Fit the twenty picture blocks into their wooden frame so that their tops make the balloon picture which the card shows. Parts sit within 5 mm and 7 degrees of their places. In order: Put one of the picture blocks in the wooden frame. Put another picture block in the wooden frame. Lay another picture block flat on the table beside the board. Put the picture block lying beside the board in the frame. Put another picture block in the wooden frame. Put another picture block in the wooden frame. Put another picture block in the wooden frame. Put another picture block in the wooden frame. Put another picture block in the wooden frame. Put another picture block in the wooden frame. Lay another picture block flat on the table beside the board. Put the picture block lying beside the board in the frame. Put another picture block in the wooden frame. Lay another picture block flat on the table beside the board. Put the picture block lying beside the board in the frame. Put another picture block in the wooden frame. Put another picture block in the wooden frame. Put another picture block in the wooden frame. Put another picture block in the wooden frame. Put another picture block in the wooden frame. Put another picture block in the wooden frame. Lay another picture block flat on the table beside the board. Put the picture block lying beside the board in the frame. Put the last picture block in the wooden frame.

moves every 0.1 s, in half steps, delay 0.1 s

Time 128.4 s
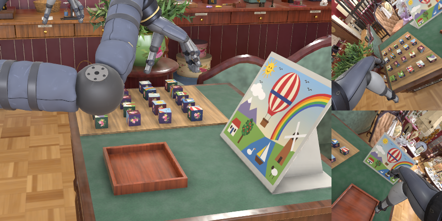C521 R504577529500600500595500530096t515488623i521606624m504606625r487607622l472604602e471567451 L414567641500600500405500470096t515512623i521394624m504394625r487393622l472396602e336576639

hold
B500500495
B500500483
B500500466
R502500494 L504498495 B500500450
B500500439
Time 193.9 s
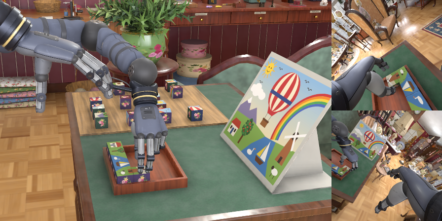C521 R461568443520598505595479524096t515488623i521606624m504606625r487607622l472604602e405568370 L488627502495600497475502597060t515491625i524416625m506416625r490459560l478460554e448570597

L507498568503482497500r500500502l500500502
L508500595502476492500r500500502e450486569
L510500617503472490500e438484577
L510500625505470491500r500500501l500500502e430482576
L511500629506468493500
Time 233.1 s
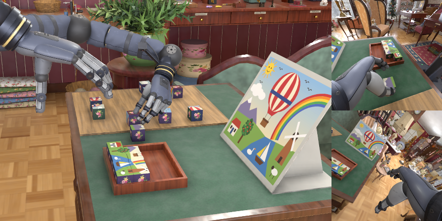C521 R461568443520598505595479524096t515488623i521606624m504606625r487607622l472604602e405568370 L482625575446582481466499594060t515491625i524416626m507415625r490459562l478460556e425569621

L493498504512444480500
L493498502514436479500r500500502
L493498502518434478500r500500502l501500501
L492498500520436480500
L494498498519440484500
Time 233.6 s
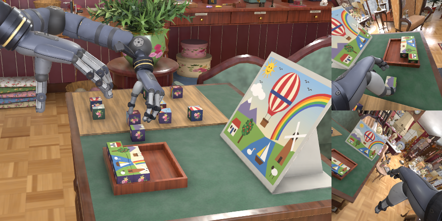C521 R461568443520598505595479524096t515488623i521606624m504606625r487607622l472604602e405568370 L482625575472592472426498567060t515491625i524416626m507415625r490459564l478460558e406565632

L495498497520444489500l500501501
L495500497521446491500
L497498497520444493500
L499500498522444496500r500500501
L501500498523442498500e538496491
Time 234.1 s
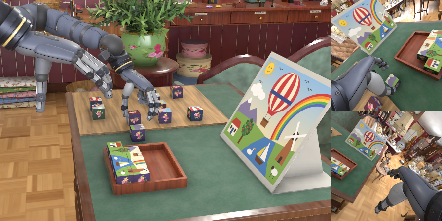C521 R461568443520598505595479524096t515488623i521606624m504606625r487607622l472604602e405568370 L481625575495598482402499521060t515491625i524416626m507415625r490459565l479461560e395564636

L502502499523444498500
L502506501521456499500
L500512500514468502500
L502514501508482502500
L502512501
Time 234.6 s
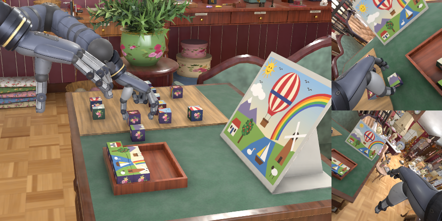C521 R461568443520598505595479524096t515488623i521606624m504606625r487607622l472604602e405568370 L481626575501600498402500478060t515491625i524416626m507415625r490459566l479461560e406564633

hold
hold
L496502501502502501500t500499500i500502500m500502500
L492506500502506501500t500496500i500505500m500505500
L494516500
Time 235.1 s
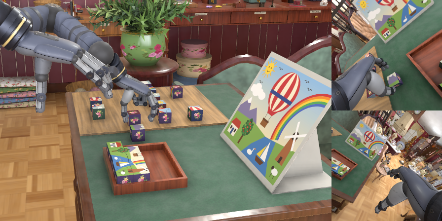C521 R461568443520598505595479524096t515488623i521606624m504606625r487607622l472604602e405568370 L481628575500600501403500477059t515490625i524417626m507416625r490459566l479461560e407564632

L498524499t500496500i500505500m500505500
L500528500t500496500i500505500m500505500
L500528500t499496500i500505500m500505500
L500522500t499496500i500505500m500505500
L500514500t500496500i500506500m500505500
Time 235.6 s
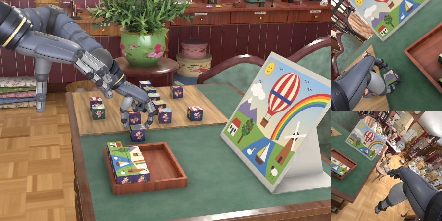C521 R461568443520598505595479524096t515488623i521606624m504606625r487607622l472604602e405568370 L481634575500600501402500478045t515485625i524424626m507424625r490459566l479461560e407566632

Lt500495500i500506500m500505500
L498500499t500495500i500506500m500505500
L498490499t500499500i500501500m499500500
L500474500t501494499i499503499m499501499r500500499l500500499
L502446494499500502500t501489498i499504499m500503499r500500497l501500497
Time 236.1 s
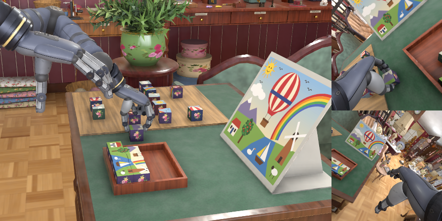C521 R461568443520598505595479524096t515488623i521606624m504606625r487607622l472604602e405568370 L480635575500600501402500478037t515482625i524430626m507429626r490459566l479461560e407566632

L501426482498500506500t501489498i499505499m500504499e509478498
Re500498500 L502434455497498512500t501489498i499507499m500506499r500500497l501499497e540474484
L505456427495498519500r500500497l501500497
L508480403495498528500l500500498
L509494391494498529500t500489498r499500497l500500498
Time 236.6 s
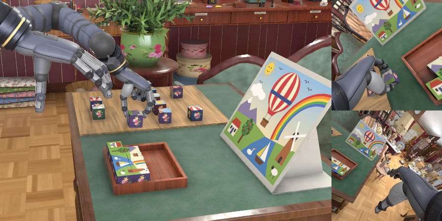C521 R461568443520598505595479524096t515488623i521606624m504606625r487607622l472604602e405568370 L481621566492600498403492477036t515480624i523430626m506429625r491459562l479460556e415561628

L506504402495498526500
L503508426495498519500r500500497l500499498
L501510459497498512500e536498466
Re502506501 L501508482e514496487
Lr500499498l500499499
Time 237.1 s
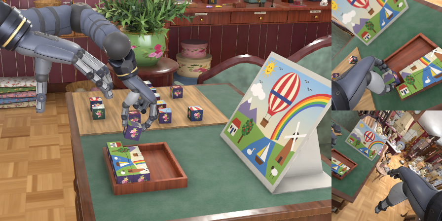C521 R461568442520598505595479524096t515488623i521606624m504606625r487607622l472604602e404568370 L481621544472596494407471476036t515480624i523430626m506429625r490460558l479460553e435560614

hold
hold
Lr499499499l500499499
L498502499
L498504499502496501500
L497508497502494499500
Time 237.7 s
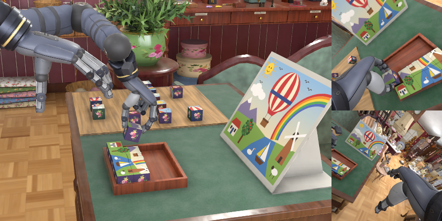C521 R461568443520598505595479524096t515488623i521606624m504606625r487607622l472604602e405568370 L481622544472596493407471476036t515480624i523430626m506429625r490458556l478458551e435560613

L499514498502496499500
L499520498
L501520496
L502520494
L501522496
